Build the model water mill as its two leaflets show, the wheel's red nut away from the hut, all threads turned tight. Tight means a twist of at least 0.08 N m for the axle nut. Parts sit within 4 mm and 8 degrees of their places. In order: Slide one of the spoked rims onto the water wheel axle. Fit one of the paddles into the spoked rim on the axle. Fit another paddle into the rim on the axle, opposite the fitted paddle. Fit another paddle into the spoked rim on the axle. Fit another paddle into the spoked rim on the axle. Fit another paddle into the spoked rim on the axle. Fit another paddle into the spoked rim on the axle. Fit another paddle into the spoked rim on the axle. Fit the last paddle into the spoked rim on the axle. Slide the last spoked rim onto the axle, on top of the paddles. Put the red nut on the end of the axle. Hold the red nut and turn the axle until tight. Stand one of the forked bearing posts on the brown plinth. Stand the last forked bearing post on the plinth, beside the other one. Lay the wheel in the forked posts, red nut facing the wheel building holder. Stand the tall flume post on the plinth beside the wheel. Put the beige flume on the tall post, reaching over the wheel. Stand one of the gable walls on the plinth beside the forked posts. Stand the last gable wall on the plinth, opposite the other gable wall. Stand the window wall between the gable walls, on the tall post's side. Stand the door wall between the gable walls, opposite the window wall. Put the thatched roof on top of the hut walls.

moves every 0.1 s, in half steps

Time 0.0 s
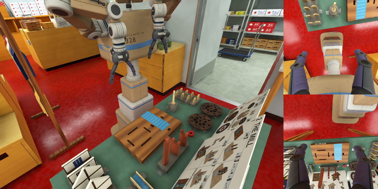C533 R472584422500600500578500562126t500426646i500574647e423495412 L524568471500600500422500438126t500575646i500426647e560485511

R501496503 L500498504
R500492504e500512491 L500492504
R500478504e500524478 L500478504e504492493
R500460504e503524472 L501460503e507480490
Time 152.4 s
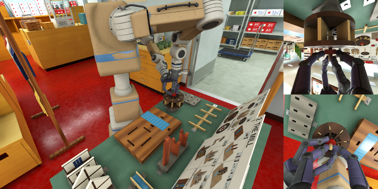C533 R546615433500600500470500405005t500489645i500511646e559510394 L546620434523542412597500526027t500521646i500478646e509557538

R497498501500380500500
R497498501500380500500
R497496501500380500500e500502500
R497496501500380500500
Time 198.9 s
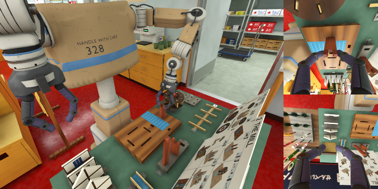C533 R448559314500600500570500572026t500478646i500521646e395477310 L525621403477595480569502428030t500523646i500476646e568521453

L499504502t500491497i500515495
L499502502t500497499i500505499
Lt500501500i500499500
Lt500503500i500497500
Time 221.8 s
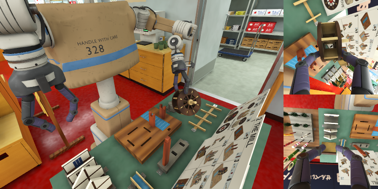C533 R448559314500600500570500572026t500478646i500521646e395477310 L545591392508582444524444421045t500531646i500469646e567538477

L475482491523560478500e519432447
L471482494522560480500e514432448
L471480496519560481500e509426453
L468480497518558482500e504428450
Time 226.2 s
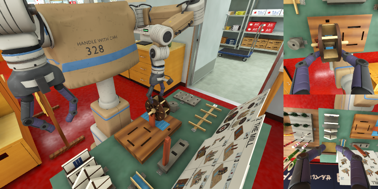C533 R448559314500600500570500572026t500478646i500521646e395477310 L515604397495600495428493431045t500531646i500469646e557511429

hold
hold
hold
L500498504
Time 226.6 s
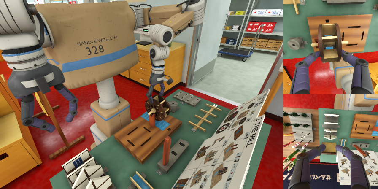C533 R448559314500600500570500572026t500478646i500521646e395477310 L515604397495600495428493431045t500531646i500469646e557511429

hold
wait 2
L499498502500502500500
L499500502
L500502504
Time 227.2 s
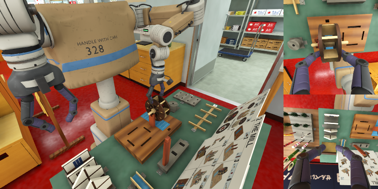C533 R448559314500600500570500572026t500478646i500521646e395477310 L515604397494600495428493431045t500531646i500469646e557512429

L500504504
L500504504
L498504504
L500506504
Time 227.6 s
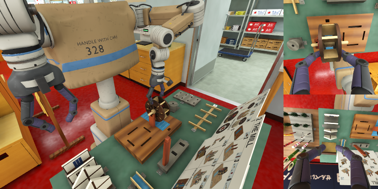C533 R448559314500600500570500572026t500478646i500521646e395477310 L515606398494600495428493431045t500531646i500469646e557513429

L501506503
L501508503
L499512502
L499512502
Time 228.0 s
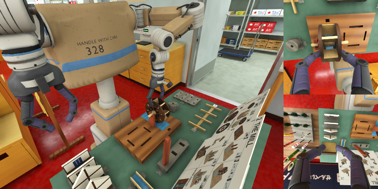C533 R448559314500600500570500572026t500478646i500521646e395477310 L515608397495600495428493431045t500531646i500469646e557515429

L498508504
hold
hold
hold
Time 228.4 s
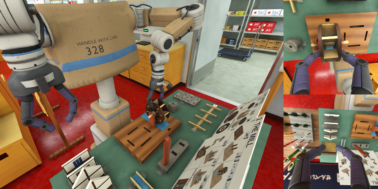C533 R448559314500600500570500572026t500478646i500521646e395477310 L515610398494600495428493431045t500531646i500469646e557516429

L501498503t500488497i500518495
Lt500496499i500506499
Lt500501500i500499500
Lt500503500i500497500
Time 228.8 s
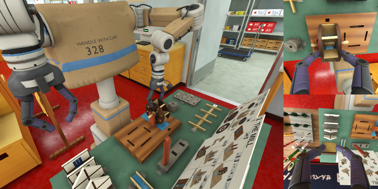C533 R448559314500600500570500572026t500478646i500521646e395477310 L515610398494600495428493431049t500533646i500467646e557516429

Lt500505500i500495500
Lt500510500i500491500
Lt500508500i500493500
Lt500504500i500496500
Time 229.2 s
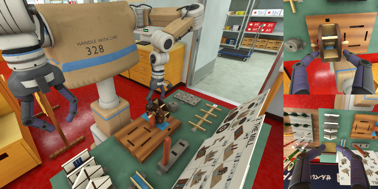C533 R448559314500600500570500572026t500478646i500521646e395477310 L515610398495600495428493431065t500542646i500460646e557516429

L499494502
L499476502
L501454503500498500500
L506438505502490501500
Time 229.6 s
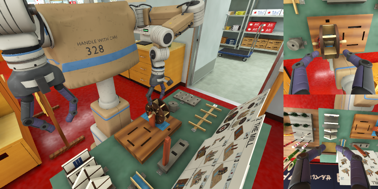C533 R448559314500600500570500572026t500478646i500521646e395477310 L515604397495600495429493430066t500542646i500459646e557513430

L513434509504476502500
L527434517506448501500e511448531
L539438525510420503500e512436542
L541444529510406503500e512444547
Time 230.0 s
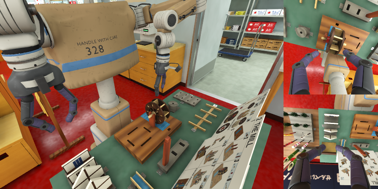C533 R448559314500600500570500572026t500478646i500521646e395477310 L521590401495600497465495406066t500542646i500459646e559501436

L542450531509400500500e513460548
L541454533509396500500e510458550
L541458533509398500500e506460548
L541458533507398499500e506472548
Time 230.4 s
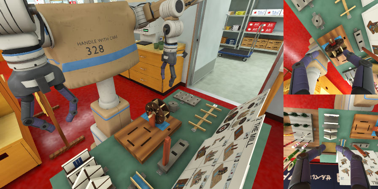C533 R448559314500600500570500572026t500478646i500521646e395477310 L530581407496600499537501407066t500542646i500459646e561492447

L541460533505396498500e503470549
L540462532505396498500e499466549
L540462532505396498500e498474546
L540464532505398498500e497474548
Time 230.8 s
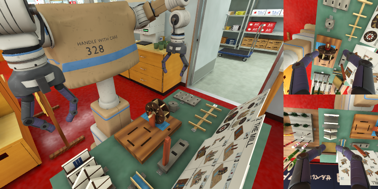C533 R448559314500600500570500572026t500478646i500521646e395477310 L539574413497600500591502458066t500542646i500459646e562486458

L541464533504398497500e494472546
L541462533504396497500e494478546
L541462533504396497500e490476545
L543464534502398496500e488478544
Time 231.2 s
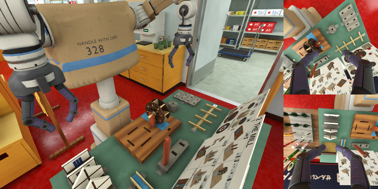C533 R448559314500600500570500572026t500478646i500521646e395477310 L548566420499600500595501532066t500542646i500459646e561481469

L542462531501406498500e490484540
L536464526501428498500e490486531
L529468522501454498500e487482520
L518480514501476498500e490484511
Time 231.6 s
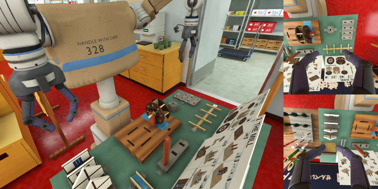C533 R448559314500600500570500572026t500478646i500521646e395477310 L556560425500600500571500571066t500542646i500459646e558477477

L504492505
hold
hold
hold
hold
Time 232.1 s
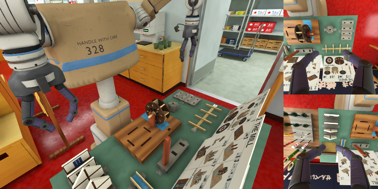C533 R448559314500600500570500572026t500478646i500521646e395477310 L556559425500600500570500571066t500542646i500459646e558476478

B500503504
B499514518
B497528536
B494538550
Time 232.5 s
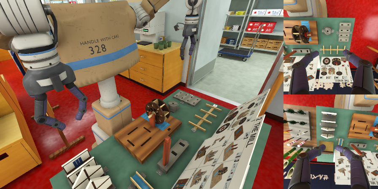C533 R456560317501600501566499575026t500478646i500521646e405477312 L559559434500600501566499575066t500542646i500459646e559476488

B493544558
B494544559
B495538550
B497526534
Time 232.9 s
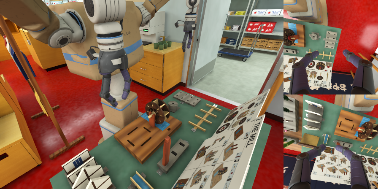C533 R484559338500600500553500585026t500478646i500521646e433477322 L567560469500600500554501584066t500542646i500459646e557476520

B499512516
hold
hold
hold
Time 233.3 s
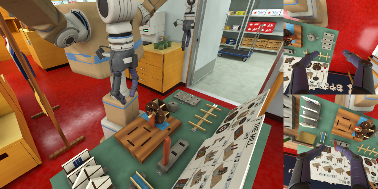C533 R488560339500600501551499586026t500478646i500521646e437478323 L566559472500600500551500586066t500542646i500459646e556476524

hold
R518510505501488498500t500499500i500501500 L499498506
R536528496503472495500
R553544490505446491500
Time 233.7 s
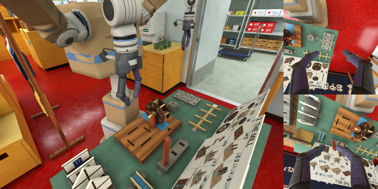C533 R492562340501600502542498591027t500477646i500521646e440479323 L567559474500600500551500586066t500542646i500459646e556476525

R563552488506426485500
R569558489506412480500
R566558490504410480500
R568560491501408476500
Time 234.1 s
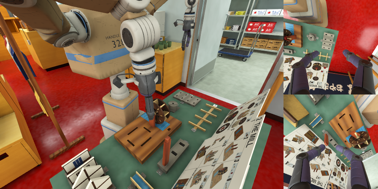C533 R506574337509599509485492599028t500477646i500522646e449486321 L567559473500600500551500586066t500542646i500459646e556476525

R564562491501412473500e534564486
R555566490500424475500
R545566492500438479500
R527552496498464487500
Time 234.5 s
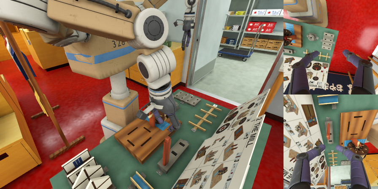C533 R518588335517597517435498576028t500477646i500522646e455497319 L567559473500600500551500586066t500542646i500459646e556476525

R509538500499484493500
R500518500
R497506501
L497498501
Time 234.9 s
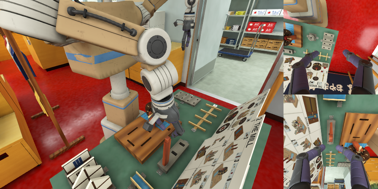C533 R520594335518597518430500571028t500477646i500522646e457501319 L567559473500600500551500586066t500542646i500459646e556476525

hold
hold
R497498501
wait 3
R499512502
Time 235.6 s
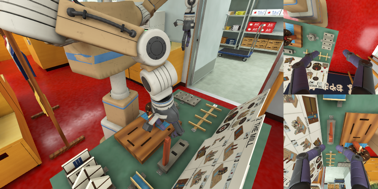C533 R520594335519597518430500571028t500477646i500522646e457501319 L567559473500600500551500586066t500542646i500459646e556476525

R499526502e510532498
R497534501
R497536501
R497536501
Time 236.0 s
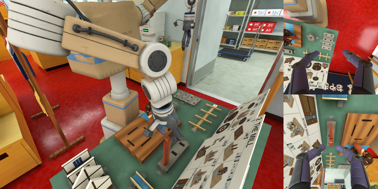C533 R520601335518597518430500571028t500477646i500522646e458507318 L567559473500600500551500586066t500542646i500459646e556476525

R496530503t500504500i500496500
R496516503
Rt500504500i500496500
Rt500504500i500496500
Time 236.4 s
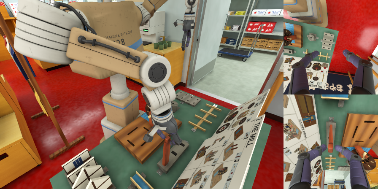C533 R520605335518597518430500571021t500481646i500518646e459510318 L567559473500600500551500586066t500542646i500459646e556476525

Rt500504500i500496500
Rt500504500i500496500
Rt500504500i500496500
Rt500504500i500496500
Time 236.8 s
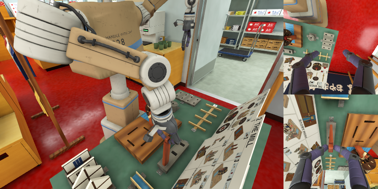C533 R520605335518597518430500571011t500486646i500514646e459510318 L567559473500600500551500586066t500542646i500459646e556476525

Rt500504500i500496500
Rt500502499i500496498
R497498501t500506497i500489495
Rt500511495i500482492
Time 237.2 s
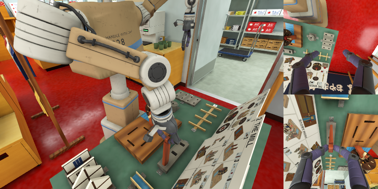C533 R520605335518597518430500571007t500488645i500512646e459510318 L567559473500600500551500586066t500542646i500459646e556476525

Rt500512495i500483492
Rt500512495i500483492
R499494502
R499482502
R499470502
R496462503
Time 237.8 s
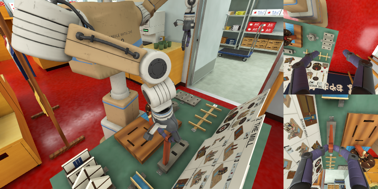C533 R520602335519597518430500571007t500488645i500511646e458508318 L567559473500600500551500586066t500542646i500459646e556476525

R499460511
R506460539
R514464573499498502500
R518468602
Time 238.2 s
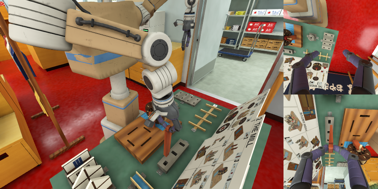C533 R522595342518597518430500571007t500488645i500511646e459504320 L567559473500600500551500586066t500542646i500459646e556476525

R525472620e560480541
R527478625
R526482622
R525494608
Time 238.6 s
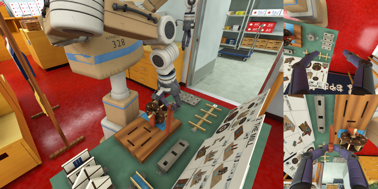C533 R528591367518597517429501571007t500488645i500511646e472501329 L567559473500600500551500586066t500542646i500459646e556476525

R520508587
R510520553501500498500
R502524522
R496516503
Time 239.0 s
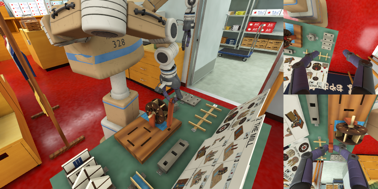C533 R531594380518597517429501571007t500488645i500511646e480504335 L567559473500600500551500586066t500542646i500459646e556476525

R496506498
R496500498
hold
hold
hold
